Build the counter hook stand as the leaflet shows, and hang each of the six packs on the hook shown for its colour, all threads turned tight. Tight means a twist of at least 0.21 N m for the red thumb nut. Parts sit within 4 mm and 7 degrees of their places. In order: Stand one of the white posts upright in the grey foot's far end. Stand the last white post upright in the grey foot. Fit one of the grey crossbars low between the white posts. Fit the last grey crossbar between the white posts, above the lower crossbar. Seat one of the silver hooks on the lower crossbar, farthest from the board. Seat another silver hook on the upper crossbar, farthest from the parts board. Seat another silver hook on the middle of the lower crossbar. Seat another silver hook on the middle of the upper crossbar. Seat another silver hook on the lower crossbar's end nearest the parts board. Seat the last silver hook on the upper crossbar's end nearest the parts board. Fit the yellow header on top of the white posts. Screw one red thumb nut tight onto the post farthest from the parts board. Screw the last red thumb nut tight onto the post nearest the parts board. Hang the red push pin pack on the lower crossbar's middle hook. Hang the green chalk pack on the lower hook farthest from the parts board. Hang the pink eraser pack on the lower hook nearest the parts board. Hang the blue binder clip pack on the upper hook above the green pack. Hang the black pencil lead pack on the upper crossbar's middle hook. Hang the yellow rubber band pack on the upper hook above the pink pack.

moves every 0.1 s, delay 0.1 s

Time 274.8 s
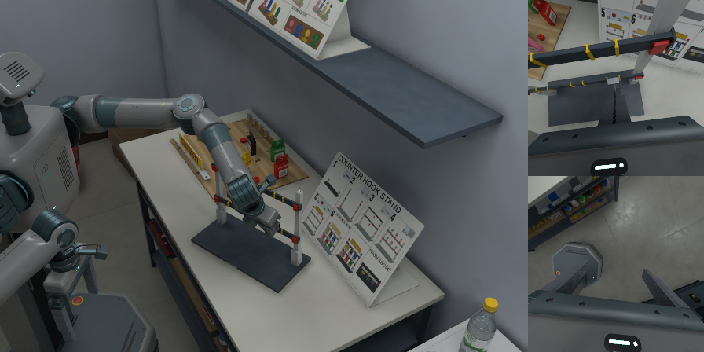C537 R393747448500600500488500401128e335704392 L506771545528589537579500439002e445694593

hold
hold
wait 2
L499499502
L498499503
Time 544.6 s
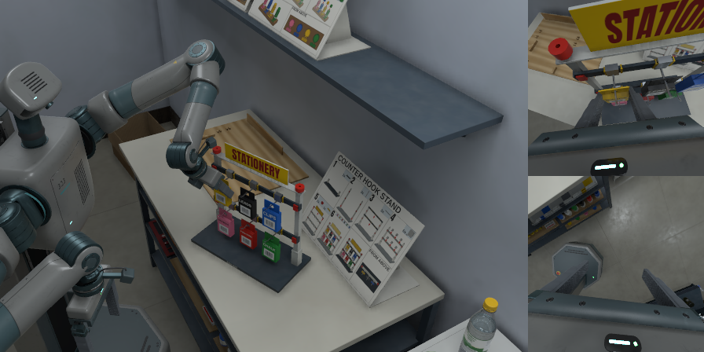C537 R410747432500600500488500401128e352704375 L467754575535582546579500439055e453664621

L501500503
hold
hold
hold
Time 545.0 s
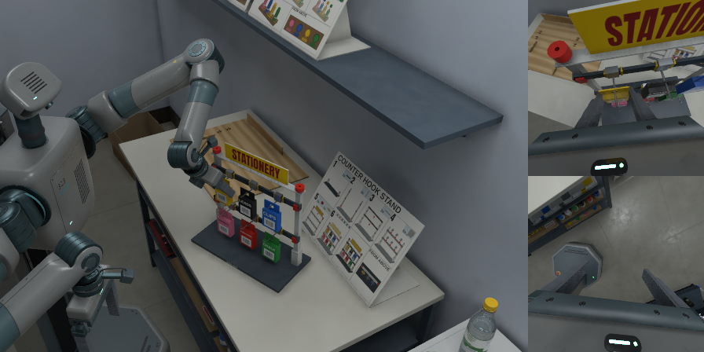C537 R410747432500600500488500401128e352704375 L468754576535582546579500439055e453663622

L500501501
hold
L501502501
L500501501500500500519
hold
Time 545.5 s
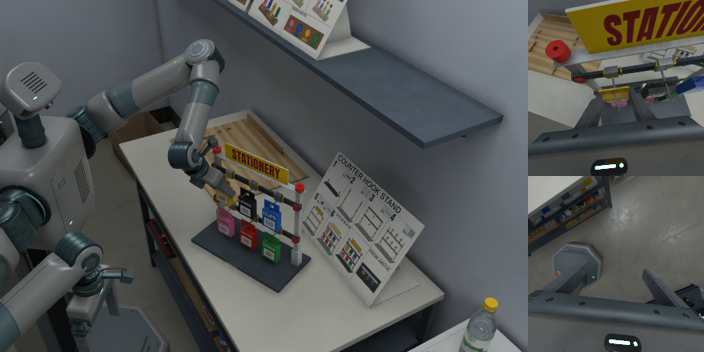C537 R410747432500600500488500401128e352704375 L468755576535582546579500439055e453664622

L499500501
hold
L498500500
L493499493
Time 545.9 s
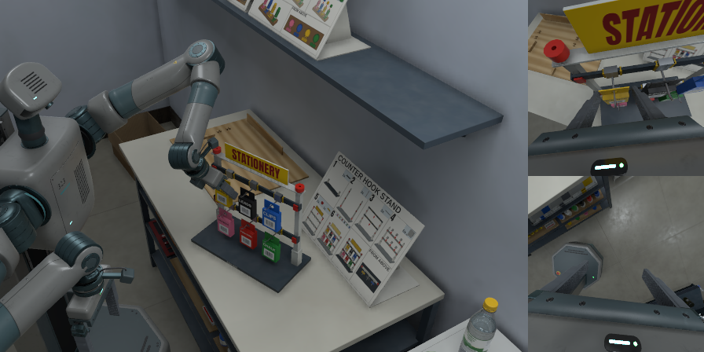C537 R410747432500600500488500401128e352704375 L468755576535582546579500439074e453664621

L486498485
L476493472
L469486462
L466479458
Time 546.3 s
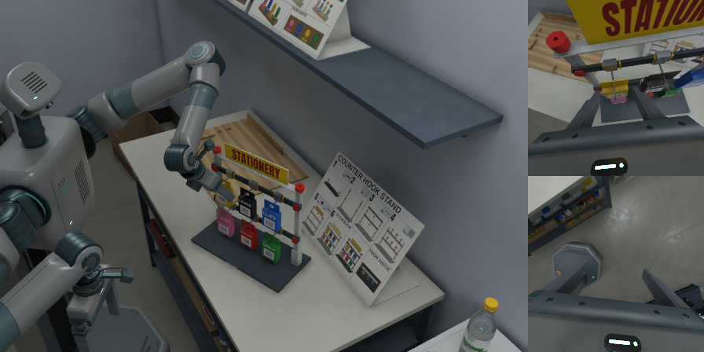C537 R410747432500600500488500401128e352704375 L465755572535582546579500439074e454663616

L468474461e492480456
L474477470e492482466
L481483479e493487476
L489491489
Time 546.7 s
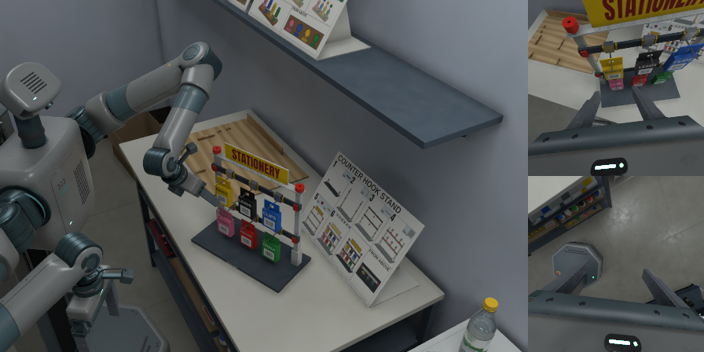C537 R410747431500600500488500401128e352704375 L455748558536581546579500439074e452657602

L495496495
L498498499
hold
hold
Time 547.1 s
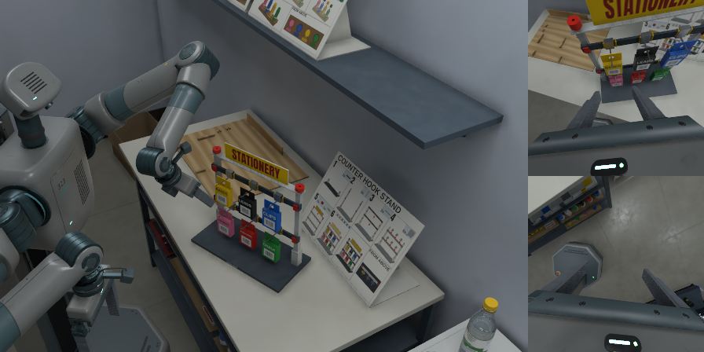C537 R410747432500600500488500401128e352704375 L452745555535582546579500439074e451655598

hold
hold
hold
hold
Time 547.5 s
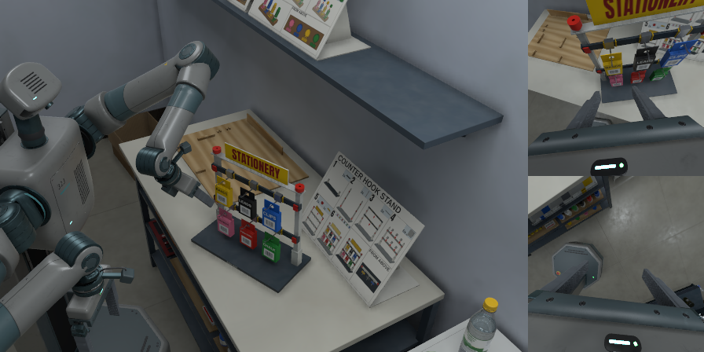C537 R410747432500600500488500401128e352704375 L452745555535582546579500439074e451655598

hold
hold
hold
hold
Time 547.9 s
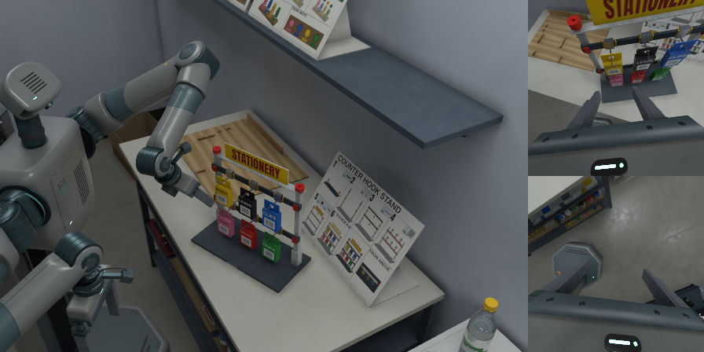C537 R410747432500600500488500401128e352704375 L452745555535582546579500439074e451655598

done
